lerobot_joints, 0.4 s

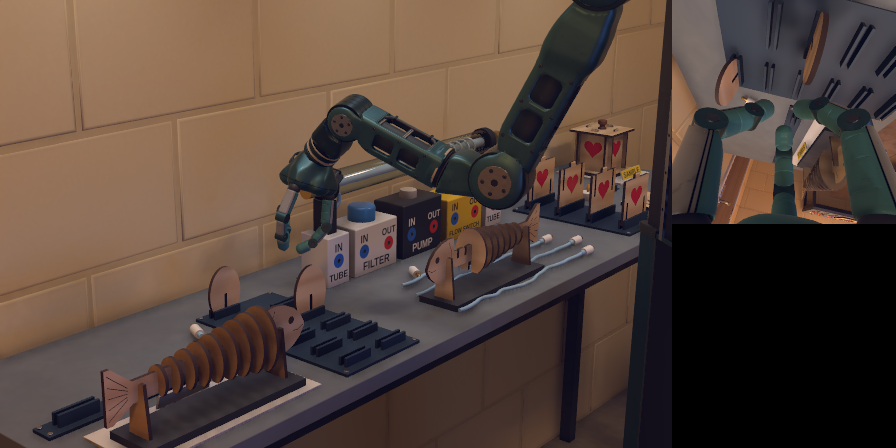R joints 35 18 96 -11 -71 -136, 496 -268 148, 32 11 -94, -31 95 0, 22, tips 0 -20 153, 17 10 152, -16 9 153. Torso joints 833. Base. Camera 781 1484 711, -20 -94 -29, -98 20 0
{"j1.pos": 35.1, "j2.pos": 17.7, "j3.pos": 95.8, "j4.pos": -10.9, "j5.pos": -71.0, "j6.pos": -136.3, "grip.pos": 15, "thumb_x.pos": 0.0, "thumb_y.pos": -19.9, "thumb_z.pos": 152.6, "index_x.pos": 16.9, "index_y.pos": 9.8, "index_z.pos": 152.3, "middle_x.pos": -16.4, "middle_y.pos": 9.4, "middle_z.pos": 152.7, "t1.pos": 833.1, "forward.pos": 0.0, "left.pos": 0.0, "turn_left.pos": 0.0}

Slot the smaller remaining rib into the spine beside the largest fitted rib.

{"j1.pos": 36.1, "j2.pos": 33.8, "j3.pos": 68.1, "j4.pos": 1.7, "j5.pos": -58.3, "j6.pos": -153.1, "grip.pos": 15, "thumb_x.pos": 0.0, "thumb_y.pos": -19.9, "thumb_z.pos": 152.7, "index_x.pos": 16.9, "index_y.pos": 10.0, "index_z.pos": 152.3, "middle_x.pos": -16.5, "middle_y.pos": 9.4, "middle_z.pos": 152.7, "t1.pos": 833.2, "forward.pos": -0.3, "left.pos": 0.0, "turn_left.pos": 0.0}
